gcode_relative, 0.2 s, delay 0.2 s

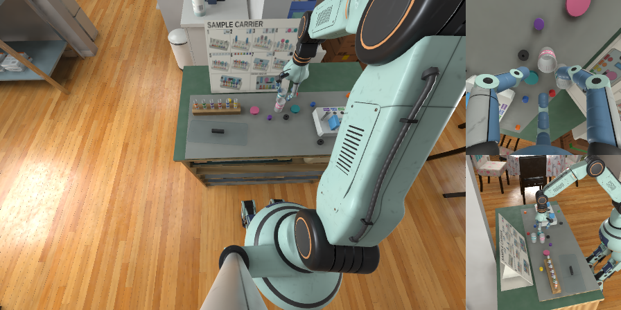R 523 -55 957, -1 -2 -100, 100 1 -1, 48, tips 0 -32 147, 28 16 146, -28 16 147. Base. Camera 29 208 1493, 36 -2 -93, -4 -100 0

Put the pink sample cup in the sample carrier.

G91 G1 X0.0 Y1.0 Z-6.1 A0.1 B0.2 C0.2 S48.5
